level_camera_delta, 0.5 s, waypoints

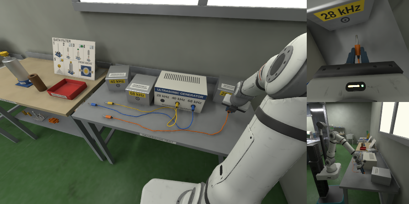R 442 517 480, 25 91 34, 81 0 -58, 15. Base. Camera 576, 0 69 73, 100 0 0

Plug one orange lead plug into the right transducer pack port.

R499500530500484500485 B499500500
